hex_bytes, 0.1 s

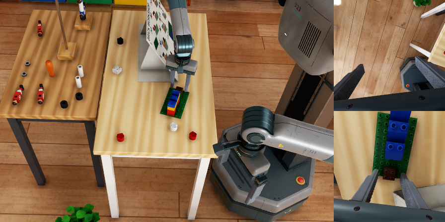R 117 1319 1171, 0 100 0, -96 0 28, 54. L 238 962 515, 0 100 0, -45 0 90, 128. Base. Camera 1365, 4 79 61, 100 -5 0

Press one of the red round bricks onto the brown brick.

8577CA70F80180383A92F7FC8037FD800800800000800800800
